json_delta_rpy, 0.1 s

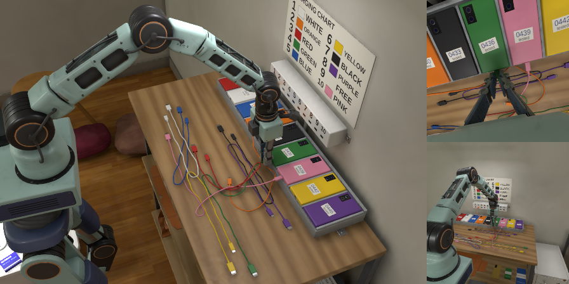R 651 -5 59, 7 0 -100, 9 -100 0, 11. Base. Camera 240 -873 1087, 19 68 -71, 96 -28 -1

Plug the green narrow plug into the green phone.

{"arm": {"position": {"x": -0.2, "y": -0.4, "z": -0.2}, "rotation": {"roll": 0.1, "pitch": 0.2, "yaw": 0.0}, "grip": 0.19}}
